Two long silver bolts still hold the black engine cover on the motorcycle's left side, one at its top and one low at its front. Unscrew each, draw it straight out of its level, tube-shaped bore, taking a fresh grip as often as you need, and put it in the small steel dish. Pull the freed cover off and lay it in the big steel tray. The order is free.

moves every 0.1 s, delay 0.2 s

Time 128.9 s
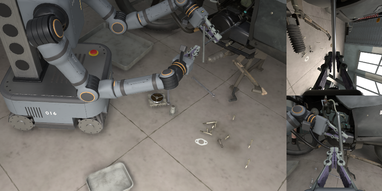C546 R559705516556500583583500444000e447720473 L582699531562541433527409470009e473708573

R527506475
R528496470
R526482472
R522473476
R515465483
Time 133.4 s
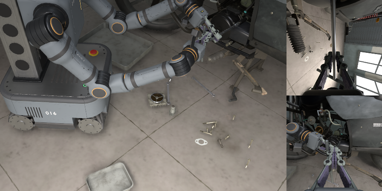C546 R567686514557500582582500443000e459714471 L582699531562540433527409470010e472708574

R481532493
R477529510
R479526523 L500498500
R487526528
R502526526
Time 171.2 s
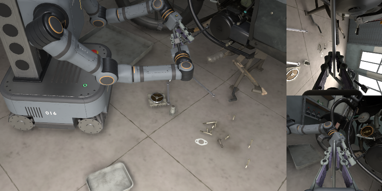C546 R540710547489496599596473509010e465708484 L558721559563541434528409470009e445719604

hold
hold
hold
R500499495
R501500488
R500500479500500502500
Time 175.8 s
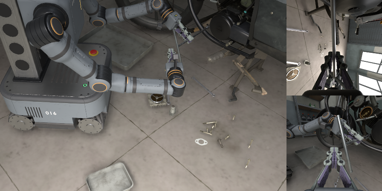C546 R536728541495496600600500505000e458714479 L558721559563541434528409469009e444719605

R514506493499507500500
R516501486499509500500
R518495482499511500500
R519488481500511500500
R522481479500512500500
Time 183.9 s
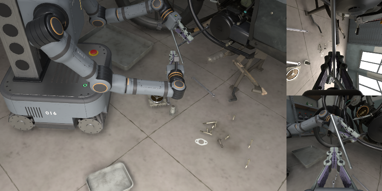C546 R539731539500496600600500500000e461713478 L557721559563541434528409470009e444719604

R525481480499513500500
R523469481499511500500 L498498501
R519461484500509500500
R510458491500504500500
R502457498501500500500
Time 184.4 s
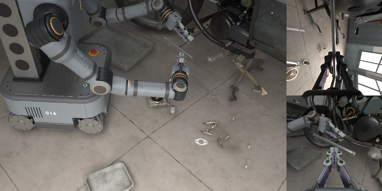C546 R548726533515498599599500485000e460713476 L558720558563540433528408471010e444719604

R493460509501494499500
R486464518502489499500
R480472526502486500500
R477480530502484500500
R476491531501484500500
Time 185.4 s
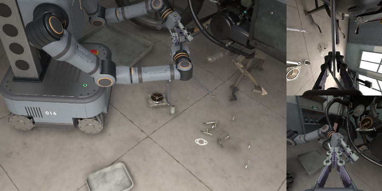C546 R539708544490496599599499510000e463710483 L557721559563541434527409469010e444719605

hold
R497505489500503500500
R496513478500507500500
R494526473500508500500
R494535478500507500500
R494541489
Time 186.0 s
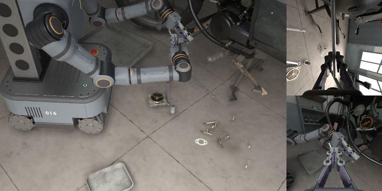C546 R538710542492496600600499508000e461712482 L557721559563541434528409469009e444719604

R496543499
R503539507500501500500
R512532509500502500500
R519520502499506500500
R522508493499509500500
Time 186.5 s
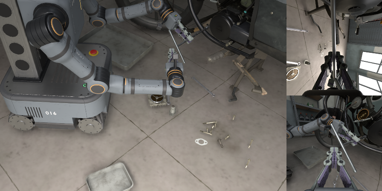C546 R536726537498496600600500502000e457715478 L557721559563541434528409470009e444719604

R524493484498512500500
R524481481499512500500
R522469481499511500500
R518462484500509500500
R510458491500504500500
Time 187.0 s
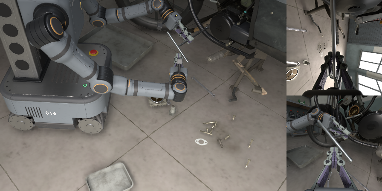C546 R545730535510497599599500490000e460713476 L558721558563541433528409470010e444719604

R502458498501500499500
R493460509502494499500
R486465518502489500500
R480472525501485500500
R477480530501484500500
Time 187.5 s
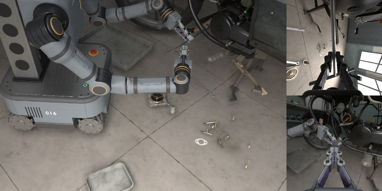C546 R549714531515498599599499485000e459714475 L558720559562540433528409471010e444719605

R475491531501484500500
R477500527501486500500
R483508509501494500500
R489515490501502500500
R491526479501506500500 L500498499
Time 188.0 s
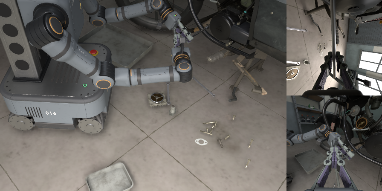C546 R540707542493497600600500507000e463710482 L557721559562541433528409470010e444718605

R493534480501506500500
R494541490
R496543499 L500498499
R503540507500501500500
R511533509499502500500
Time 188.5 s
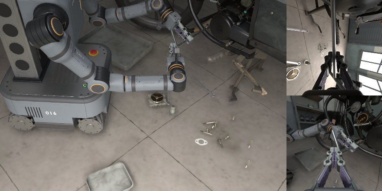C546 R536719537498496600600500502000e456715478 L557721559563541434528409469009e444719605

R519520502499506500500
R522507492499509500500
R525493484499512500500
R525481480499513500500
R523469481499511500500
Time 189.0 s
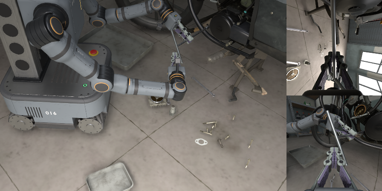C546 R542732537505496600600500495000e461713477 L558721558563541434528409470010e444719604

R518461484499509500500
R510458491500504500500
R502457498501500499500
R493460509502494499500
R486465518502489500500
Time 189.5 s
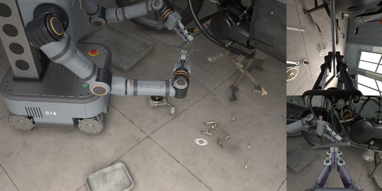C546 R550721531517498599599500483000e459714475 L558720558563540433528408471010e444719604

R480473526502486500500
R477481530501484500500
R476491531501484500500
R477499529501485500500
R484501521
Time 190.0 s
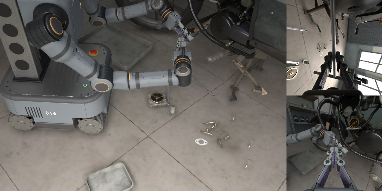C546 R544708537502497600600500498000e461712479 L557720559562540433528408471010e444719605

R490501512501495500500
R496500504
hold
R499500501
R499501499
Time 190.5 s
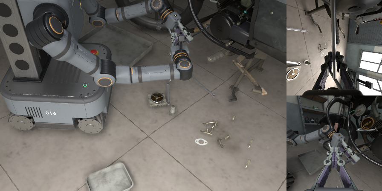C546 R538708544489496599599499511000e463710483 L557721559563541434527409469009e443719605

R498506489500503500500
R496513477500507500500
R495525473500508500500
R494534478500507500500
R494541490
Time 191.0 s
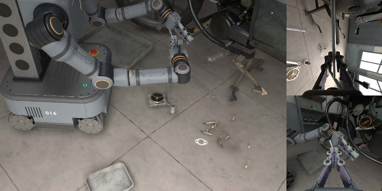C546 R537711540494497600600500506000e461712482 L557721559563541434528409470009e444719604

R496543500
R503539507500501500500
R511532509500502500500
R518520502499506500500
R522508493499509500500
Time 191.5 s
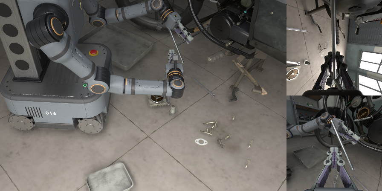C546 R537728538499496600600500501000e457715478 L557721559563541434528409470009e444719604

R525493484498512500500
R525481480499513500500
R523469481499512500500
R518461484500509500500
R510458491500504500500
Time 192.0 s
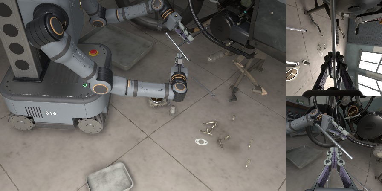C546 R547727533514498599599500486000e459714475 L558721558563540433528409471010e444719604

R502458498501499499500
R493460509501494499500
R486465518501489500500
R479473526502486500500
R477481529502484500500
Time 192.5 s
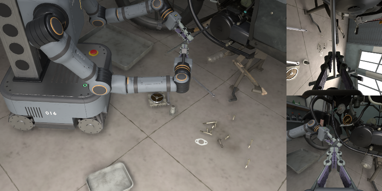C546 R548713532513498599599499487000e459714475 L557720559563540433528408471010e444719605

R475491531502484500500
R477500526501486500500
R483508509501494500500
R489516490500501500500 L500499499
R492527478500506500500
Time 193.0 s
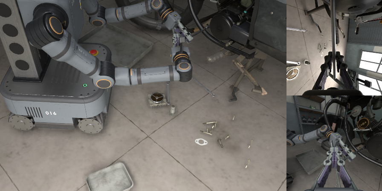C546 R539707542492497600600500508000e462711481 L557721559563541434527409469010e444719605

R493535479500506500500 L500497499
R494541490
R496543500
R503539507500501500500
R511532508500503500500
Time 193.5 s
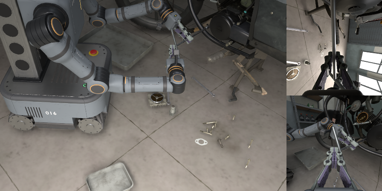C546 R536721536498496600600500502000e456715478 L557721559563541434528409470009e444719604

R519520502499506500500
R522508493499509500500
R525493484498512500500
R526481480499513500500
R523469481499511500500
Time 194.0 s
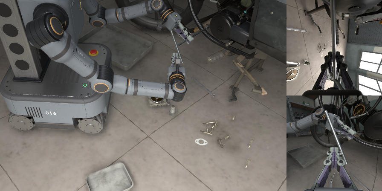C546 R542732537505496600600500495000e460713478 L558721558563541434528409470010e444719604

R518461484500509500500
R510458491500504500500
R502458498501500499500
R493460509501494499500
R486465518502489500500
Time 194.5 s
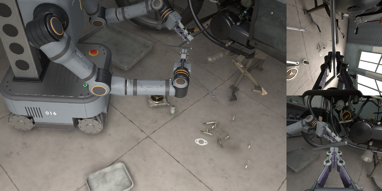C546 R549719530517498599599500483000e459714475 L557720558562540433528408471010e444719604

R480472526502485500500
R477481530502484500500
R475491531501484500500
R478499528501486500500
R484501521501490500500
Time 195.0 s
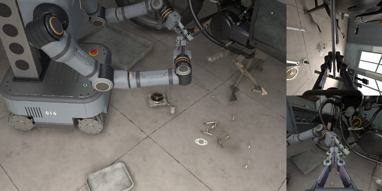C546 R543707538500497600600500500000e461712479 L557720559562541433528409471010e444719605

hold
R496500505
hold
hold
R497506489500504500500
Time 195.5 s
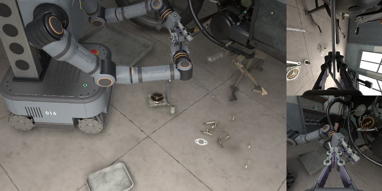C546 R538708544489496599599500511000e463710483 L557721559563541434527409469009e443719605

R495514478500507500500
R494526473500508500500
R494534478500507500500
R495541489
R496544500
R503540507
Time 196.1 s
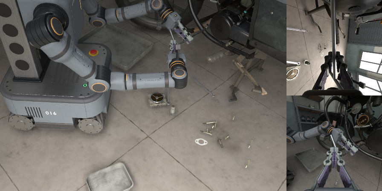C546 R537715537497497600600500503000e457715479 L557721559563541434528409470009e444719604

R511532509500502500500
R518519502499506500500
R522508493499509500500
R524493484499512500500
R526481480499513500500
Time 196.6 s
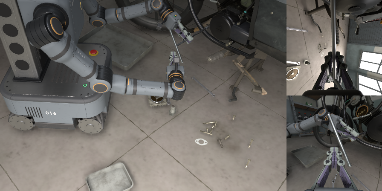C546 R539731538501496600600500499000e460713478 L557721559563541434528409470009e444719604

R523469481499511500500
R518462484500509499500
R510458491500504499500
R502458498501500500500
R493460509501494500500 L499501501
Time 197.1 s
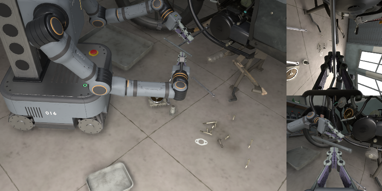C546 R549722531517498599599500483000e458714475 L557720558562540433528408471010e444719604

R486465518501489500500
R480472526502485500500
R477480529502484500500
R475491531502484500500
R477500526501486500500
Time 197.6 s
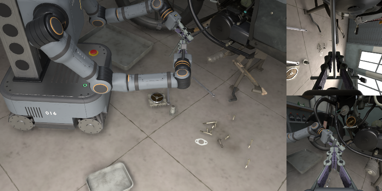C546 R546709534507498600600500493000e460713477 L557720558563540433528408471010e444719605

R483509509501494500500
R488516489500502500500
R492527478500506500500 L500498499
R493534479500506500500
R495541490
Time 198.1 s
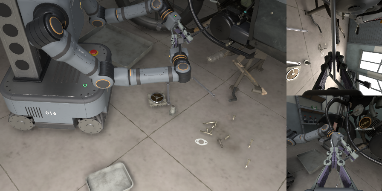C546 R538710541493497600600500507000e460712481 L557721559563541434527409469009e443719604

R496543500
R503540507500501500500
R511532509500502500500
R518520502499506500500
R522507493499509500500
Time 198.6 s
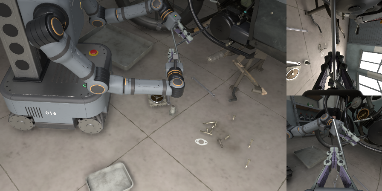C546 R537728537498496600600500502000e459714478 L557721559563541434528409469009e443719604

R525494484498512500500
R528481481499514500500
R526469482499513500500 L497496502
R519461485500509500500
R510459491500504500500 L499499501
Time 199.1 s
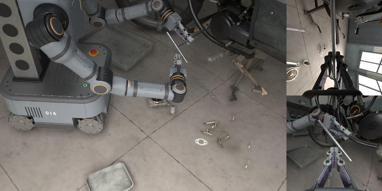C546 R545730534510497599599500490000e460713476 L558721558563541434528409470010e444719604

R502458498500499500500
R493460508501494500500
R486464517501489500500
R480472526502486499500
R477480530502484499500
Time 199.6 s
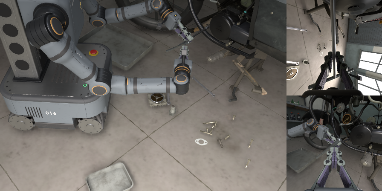C546 R549714531515498599599500485000e459714475 L557720558562540433528408471010e444719604

R475491531502484500500
R477499529501486500500
R484502520501490500500
R491501512
R496500504
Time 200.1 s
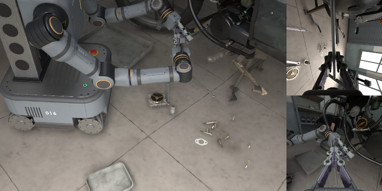C546 R540707541493497600600499507000e462711481 L557721559563541433527409470010e443719605

hold
hold
R497506489500504500500
R496514478500507500500
R494526473500508501500
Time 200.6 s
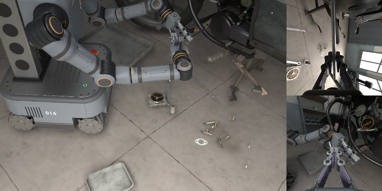C546 R538708544489496599599499511000e463710483 L557721559563541434527409469009e443719605

R494534478500507500500
R494541490
R496543500
R503540507
R511533509500502500500
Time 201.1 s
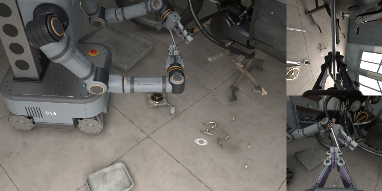C546 R536723536499496600600499501000e456716478 L557721559563541434528409469009e443719604

R519520502499505500500
R522507493499509500500
R525493484499512500500
R526481480499513500500
R523469481499511500500
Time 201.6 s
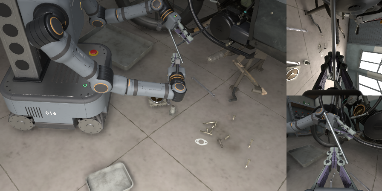C546 R541732536505496600600500495000e460713477 L557721558563541434527409470010e443719604

R518461484499509500500
R509458491500504500500 L499499501
R501458498501500500500
R493461509501494500500
R485465518501489500500
